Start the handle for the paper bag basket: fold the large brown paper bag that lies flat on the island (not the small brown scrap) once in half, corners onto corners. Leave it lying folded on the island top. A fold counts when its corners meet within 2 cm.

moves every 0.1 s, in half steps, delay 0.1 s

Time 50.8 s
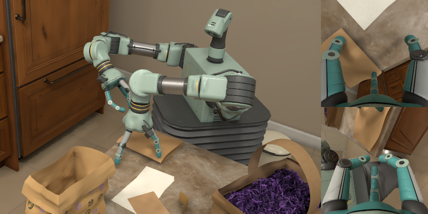C530 R489691573558563448454578543025t500479646i518510646m482510646e462669672 L499696515497600497442496419142t500582646i568459647m434461648e567626496

L501460504
R502498502 L502478502
hold
hold
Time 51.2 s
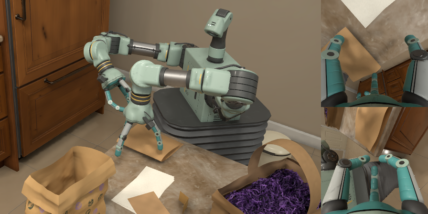C530 R489690573558563448454578543025t500479646i518510646m482510646e462669672 L499690515497600497442496419142t500582646i571459646m430460646e569624498

hold
Rt500503500i497498500m503498500 L506498511498508500500
Rt500508500i494497500m506496500 L511500518498518500500
Rt500507497i490495495m510494495 L518504532498532502500
Rt500501500i498499500m502499500 L522506541500542502500
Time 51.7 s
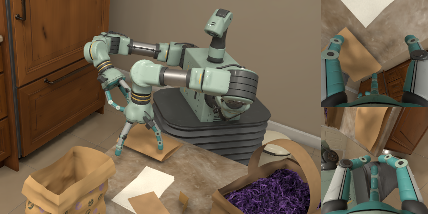C530 R489690573558563448454578543020t500483646i516509647m484509647e462669672 L500690516497600496439495421142t500582646i571459646m430459646e569623498

Rt500502501i498499501m502499501 L525508548499548504500
Rt500501502 L527508550497552504500
Rt500503501i498498501m502499501 L527508550497552504500
Rt500509496i489493494m512494494 L527510548498552502500e501508494
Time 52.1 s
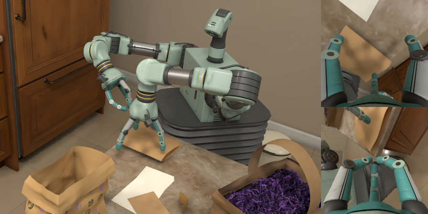C530 R489690573558563448454578543011t500486646i511507646m489506646e462669672 L503692523495600496422494438142t500582646i571459646m430459646e571624497

Rt500519489i477487483m524487483 L523520539500544502500
Rt500499501i501501501m499501501 L516532530500536502500
L509544516500526502500
Ri504503502m496502502 L504546509500518500500
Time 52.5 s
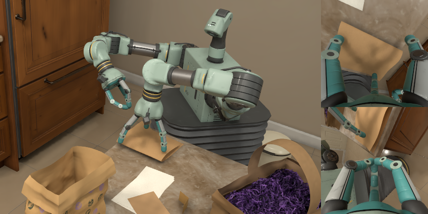C530 R489690573558563448454578543000t500492644i506503644m494503644e462669672 L507695529493600497409492460142t500582646i571459646m430459646e571625496

R500498498500498502500i502501501m498501501 L503538505
R502500490502496502500 L502526502
R500500478503492505500 L502512502500496500500
R501502464505486507500 L500504500500488500500
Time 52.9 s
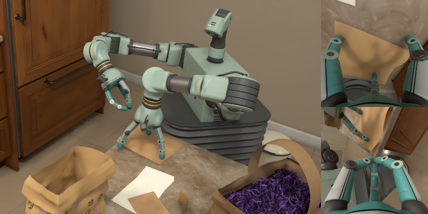C530 R489691573558563448454578543006t500489647i510505646m491505646e462669671 L507702530493600498406492467142t500582646i571459646m430459646e570628495

R499504455506482511500 L498504500500476500500m499499500
R498506449506480511500 L495504497498464502500
R498506449508480512500 L495504497498456502500m498501501
R500504449508480512500 L493504496498452502500i499499501m498503501
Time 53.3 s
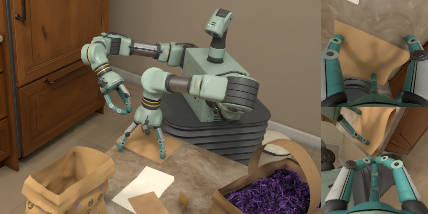C530 R489692566559567455446574541006t500489647i510505646m491505647e463666661 L507702530493600497409493459142t500582646i571459646m430457646e569627495

R499504453506482511500 L493504496500450502500
R500504457504484511500 L493504496498450502500m499505500e483502503
R500502467502488509500 L495506497498458502500m498505500
R500502478503492507500 L496506499498468502500m498505500
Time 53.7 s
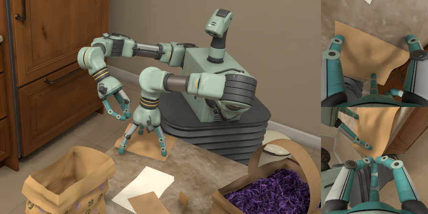C530 R489693558559572464438569537006t500489647i510505646m491505647e467662648 L505702529494600496423493437142t500582646i571459647m430457647e567626496

hold
Lm498505500
hold
Li500499499m497504500
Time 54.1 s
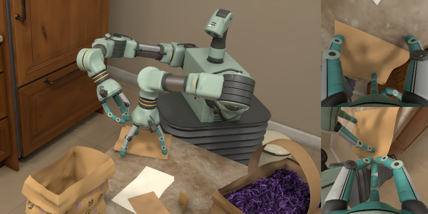C530 R489693555558574467435567536006t500489647i510505646m491505647e468661643 L505702529495600495431493428142t500582646i571459647m430459647e566626496

hold
hold
hold
R498510500 Li501500500
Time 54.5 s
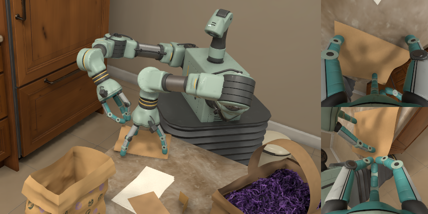C530 R489693555558574467435567536006t500489647i510505646m491505647e469661643 L505702529495600495431493428142t500582646i570459646m429460647e566627496

R496522499 Lm498502500
R494538499
R494544499
R496546499
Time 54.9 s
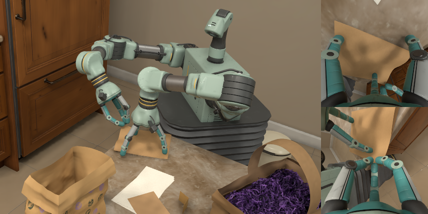C530 R488697555558574467435567536006t500489647i510505646m491505647e468662643 L505702529495600495431493428142t500582646i571459646m429460647e566627496

R498544500
R500542502
R500538502 Lm497501499
R500532502
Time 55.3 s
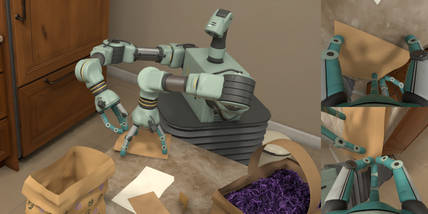C530 R487704555559574467435567536006t500489647i510505646m491505646e468667643 L505702529495600495432493427142t500582646i571459646m429460647e566627496

R502526502 Li501501500
Rt500503499m499503501
hold
R504510501t500506498
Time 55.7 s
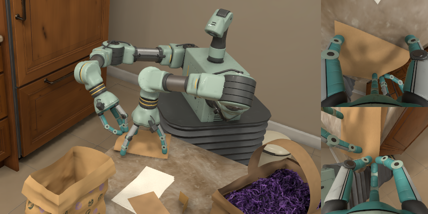C530 R487706555559573466436568535009t500485648i510505646m491505646e467669643 L505701529494600496432493427142t500582646i571459647m429460647e567627496

R502500502t500505498i499500500m500499500 Lm498500499
R495486507t500508496i494497497m505497497 Li502500500
R487470514500502500500t500511495i490495495m509494495 Lm498500500
R476458530497510495500t500511495i490494494m511494494 Lm498500500
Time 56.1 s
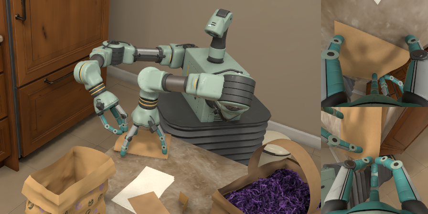C530 R486705555559574467435568536003t500489646i507504645m493504645e467669643 L505702529495600495432493427142t500582646i571458646m428460646e566627496

R467450544492516488500
R460452555489522484500t500497502i503503502m497502502 Li502501500
R458458559487522481500
R463466552489520484500 Li502501500m499500500
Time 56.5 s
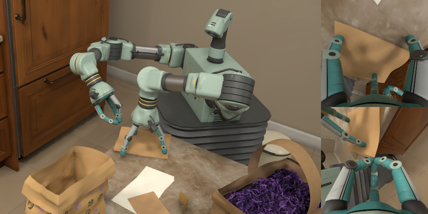C530 R481698561560569459443573538002t500490646i507504646m493504646e465668651 L505702529495600495432493427142t500582646i571459647m428459647e566626496

R474476538492514488500m498501501
R487484522i501500500
R496492511498504498500 Li502501499
hold
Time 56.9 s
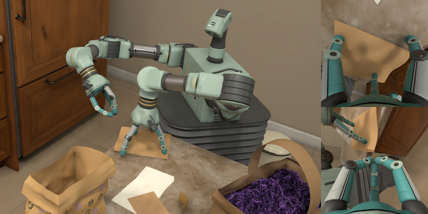C530 R477694567561563451451578539006t500489647i509506646m491505647e463670661 L505702529495600495432493427142t500582646i571459647m429460647e566626496

Lm499499499
hold
hold
R513502488503494505500
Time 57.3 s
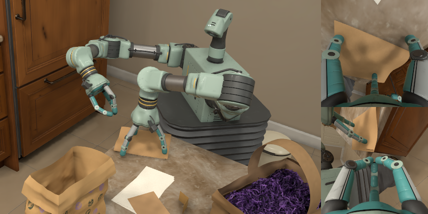C530 R476694567560563451451578539006t500489647i509505646m491505647e462670662 L505702529495600495432493427142t500582646i571459647m429459646e566626496

R526506471506488509500
R546512446511478516500
R557518432514472521500
R555528438513476519500
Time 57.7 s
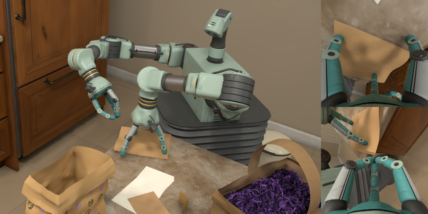C530 R480696562560568458444574538006t500489647i509505646m491505647e464668656 L505702529495600495432493427142t500582646i571459647m429459646e566626496

R544538454509482514500 Li501502499m499499500
R527544477
R514546491
R506544499 Li502502500
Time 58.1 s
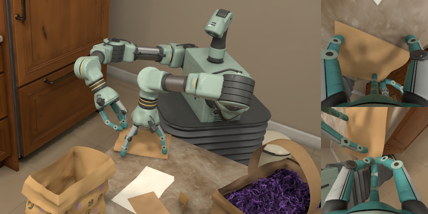C530 R487702555559574467435567536006t500489647i509505646m490505647e468666643 L505702529495600495432493427142t500582646i571459646m428459646e566626496

R504542501
R502534502
R504534501m500502500
Rt500504499 Li501500500m501499500
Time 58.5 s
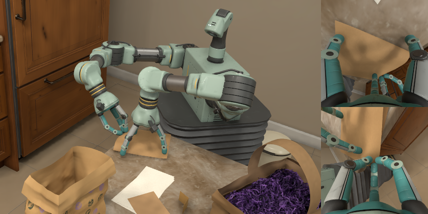C530 R487706555559573466436568535008t500485648i509505646m491505647e467669643 L505701529494600496432493427142t500582646i572460646m427459646e567627496

R504518499t500506498
R502506500t500507498 Lm504499501
R501492504t500508497 Li502500500m505500502
R497472514502502502500t500509497 Lm506500502
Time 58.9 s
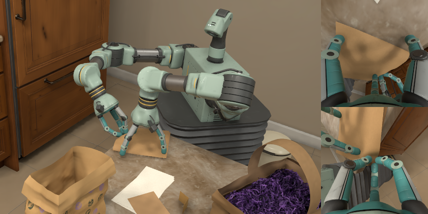C530 R487708555560573467436568535009t500485648i509505646m491506646e467671643 L504701529494600495432493427142t500582646i570460647m425459645e566627496

R494452527500506500500t500508497
R493438554495514493500e481474574 L506504499498506502500m506500502
R496434579490520488500t500501500e472486607 L508504500498512502500m506501502
R499438598489526484500t500497501e471504635 L510504500498522502500i501500500
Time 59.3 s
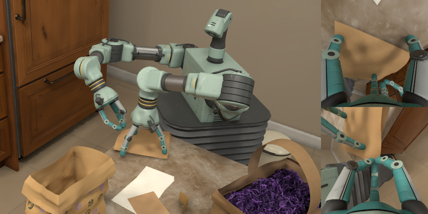C530 R486701559559572464438569537003t500493645i509505646m491506646e466667647 L505702529495600495432493427142t500582646i572459646m428458646e566626496

R502442600489526484500t500496501 L512504500498532502500m505501502
R503452584491522486500t500497501 L515504499498538502500m505501502
R504466562492516488500 L517504497498542502500i499502501
R503480535 L519504498498544502500m504501502
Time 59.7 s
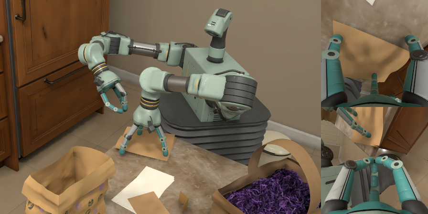C530 R486693573559565452449576541006t500489646i509505646m491506646e462668668 L506702529494600496421493439142t500582646i573458646m429459646e568627495

L517504497498542502500i498502501
L515504497498536502500
L511504498498528500500i498503501
L508498500i497503501
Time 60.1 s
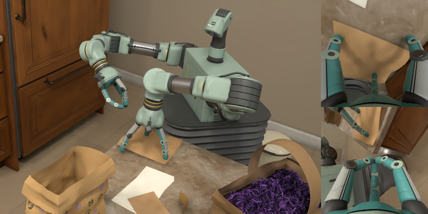C530 R486691576559563449452578541006t500489646i509505646m491506646e462669674 L508702528493600497410492457142t500582646i572458646m429459647e571628494

R502498502 L506488501m505500502
L504472501
L502452500i498501501
L505436495i500499500m501500500
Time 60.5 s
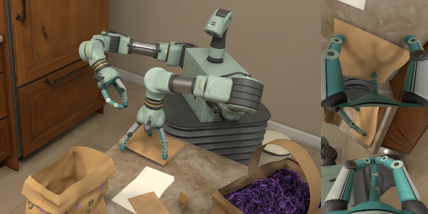C530 R486691576559563449453578541006t500489646i509505646m491506646e462669674 L509700528493600497408493462142t500582646i570461647m432459648e572628494

L509426485500500502500m497500498e527486507
L517418465m496500498
L523414447
L527414436
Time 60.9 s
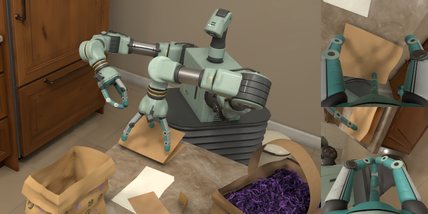C530 R486691577559563449452578541006t500489646i509505646m491506646e462669674 L510689525492600497408492462142t500582646i570460647m430459647e577625496

L529422438i501499500
L524438452
L517456467
L510474482
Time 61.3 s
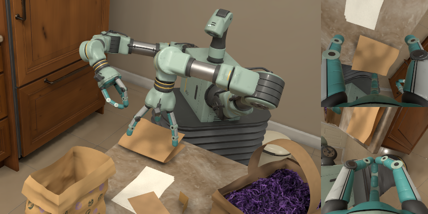C530 R486691576559563449452578541006t500489646i509505646m491506646e462669674 L514677515492600498408492462142t500582646i571459647m430459647e586624496

hold
hold
hold
hold
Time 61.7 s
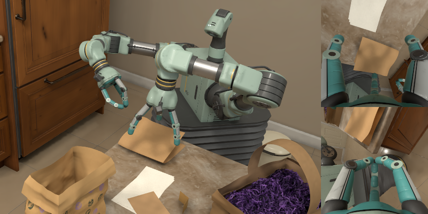C530 R486691576559563449452578541006t500489646i509505646m491506646e462669674 L515675513492600497408492462142t500582646i571459647m430459647e587623497

hold
hold
hold
hold
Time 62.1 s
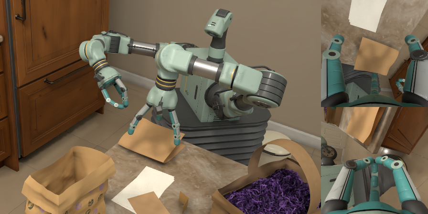C530 R486691576559563449452578541006t500489646i509505646m491506646e462669674 L515675513492600497408492462142t500582646i571459647m430459647e587623497

L497504504500492500500
L491512504500484500500
L481522504500472500500
L475530505500462500500
L471536504500456500500e458506496
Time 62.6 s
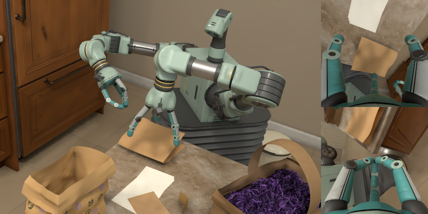C530 R486691576559563449452578541006t500489646i509505646m491506646e462669674 L513677513493600497411492456142t500582646i571459647m430459647e586623497

L471540504500452500500e456508495
L469540504500450500500e454508495
L468540506500450500500
L468540506500452502500
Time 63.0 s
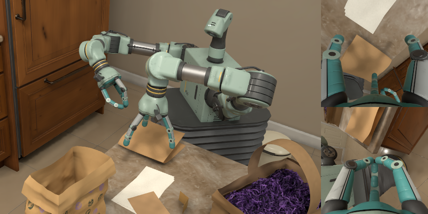C530 R486691576559563449452578541006t500489646i509505646m491506646e462669674 L509683513494600495424492435142t500582646i571459647m430459647e580624496

L470540506500454502500
L475544503500460502500
L481548502500470500500
L488552500500482500500
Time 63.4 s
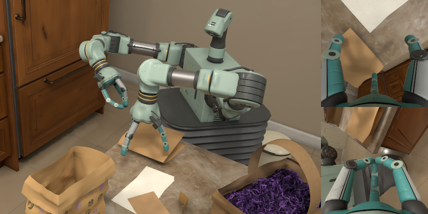C530 R486691576559563449452578541006t500489646i509505646m491506646e462669674 L503690514495600493443492418142t500582646i571459647m430459647e573625496

L494552499
L496546497
L500536498
L500524500
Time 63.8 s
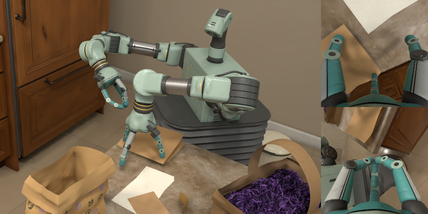C530 R486691576559563449452578541006t500489646i509505646m491506646e462669674 L502699513496600493450492414142t500582646i571459647m430459647e570627495

L500514500
hold
Lm499500500
L502498500i499501500
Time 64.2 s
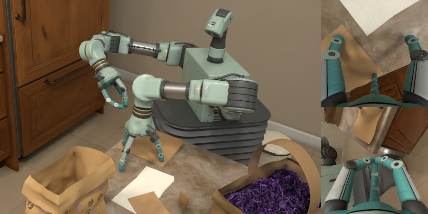C530 R486691576559563449452578541006t500489646i509505646m491506646e462669674 L501702513496600493450492414142t500582646i572458647m430459647e569629494

L502490502
L502472502
L502454502m499500500e502486509
L502436502
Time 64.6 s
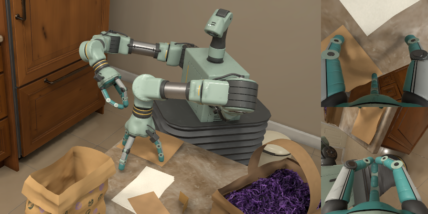C530 R486691576559563449452578541006t500489646i509505646m491506646e462669674 L501701513496600494450493414142t500582646i571459647m429459647e569628494

L504428503
L504434503m501500500
L502444502
L501464504
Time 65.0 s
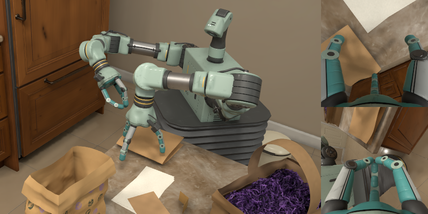C530 R486691576559563449452578541006t500489646i509505646m491506646e462669674 L501691513496600493450492414142t500582646i571459647m428459647e571625496

hold
hold
hold
hold
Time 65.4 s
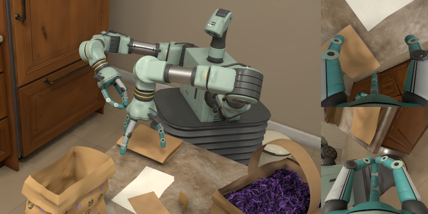C530 R486691576559563449452578541006t500489646i509505646m491506646e462669674 L501687513496600493450492414142t500582646i571459647m429459647e572622498

hold
hold
hold
hold
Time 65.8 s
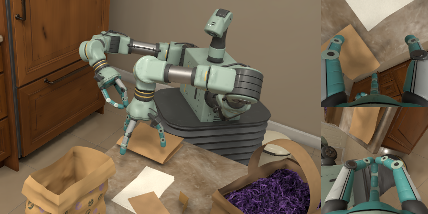C530 R486691576559563449452578541006t500489646i509505646m491506646e462669674 L501687513496600493450492414142t500582646i571459647m429459647e572622498

hold
hold
L497510505502504502500
L490524508503510505500
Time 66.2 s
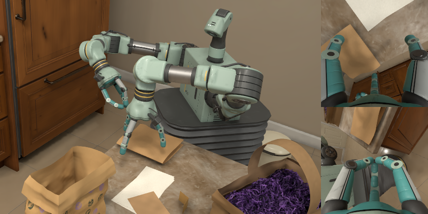C530 R486691576559563449452578541006t500489646i509505646m491506646e462669674 L501687513496600493450492414142t500582646i571459647m429459647e572622498

L486542509503514507500
L484552509505514507500
L489554506
L493548503
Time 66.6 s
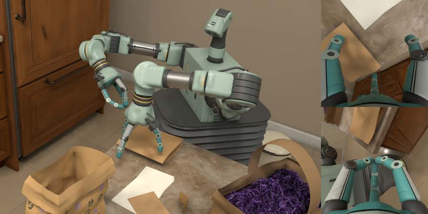C530 R486691576559563449452578541006t500489646i509505646m491506646e462669674 L499692514493600495445492417142t500582646i571459647m429459647e570625496

L498538502500502502500
L500528500e490522490
L500520502
L500512500
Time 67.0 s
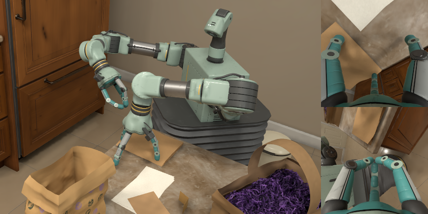C530 R486691576559563449452578541006t500489646i509505646m491506646e462669674 L498700514492600496444492418142t500582646i571459647m429459646e569629494

hold
hold
L502498500
L504490503
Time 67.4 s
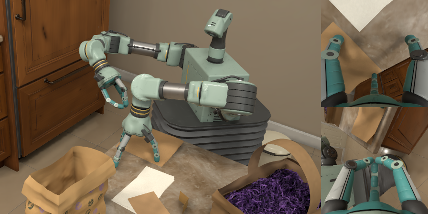C530 R486691577559563449452578541006t500489646i509505646m491506646e462669674 L498701514492600496443492418142t500582646i571459646m429459646e568630493

L504476503
L502460502
L502444502
L502436502
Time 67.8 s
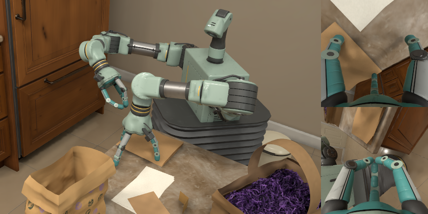C530 R486691576559563449452578541006t500489646i509505646m491506646e462669674 L498699514492600496444492418142t500582646i571459646m429459646e569629494

L502440502
L502452502
L502468502
hold
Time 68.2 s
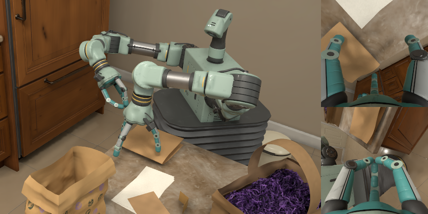C530 R486691576559563449452578541006t500489646i509505646m491506646e462669674 L498690514491600496443492418142t500582646i571459646m429459646e571625496

hold
hold
hold
hold
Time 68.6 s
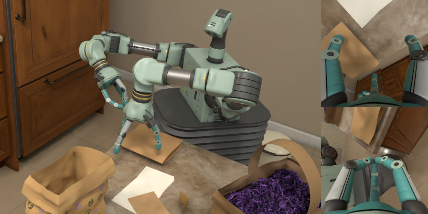C530 R486691576559563449452578541006t500489646i509505646m491506646e462669674 L498688514491600496443492418142t500582646i571459646m429459646e571624497

hold
hold
hold
hold
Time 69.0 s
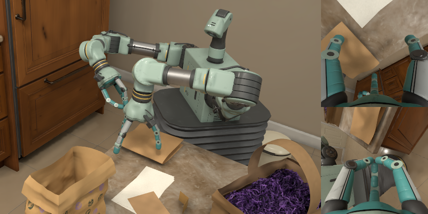C530 R486691576559563449452578541006t500489646i509505646m491506646e462669674 L498688514491600496443492418142t500582646i571459646m429459646e571624497

hold
hold
L485502513
L465508524498498498500
L437516540497496495500
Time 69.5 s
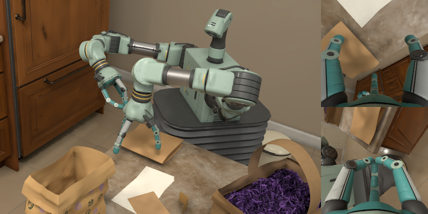C530 R486691576559563449452578541006t500489646i509505646m491506646e462669674 L497688514491600496444492418142t500582646i571459646m429459646e571624497

L416522552497494495500
L411528558497494495500e382502540
L418534553497494495500e390522529
L442542535e416534512
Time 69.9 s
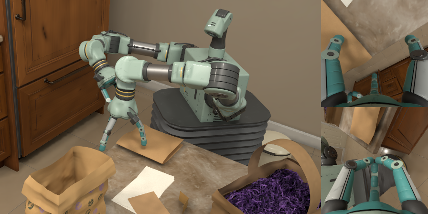C530 R485691577559563449452578541006t500489646i509505646m491506646e462669674 L484692522495600494446492416142t500582646i571459646m429459646e556622503

L468548518
L489544506
L498536502
L500524500
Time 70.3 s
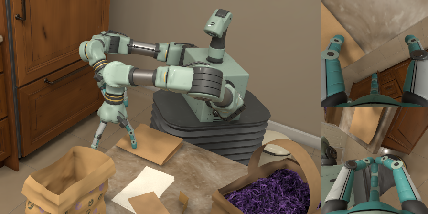C530 R486691576559563449452578541006t500489646i509505646m491506646e462669674 L478700525496600493447492416142t500582646i571459646m429459646e546626504

hold
L502500502
L502488502
L506472499
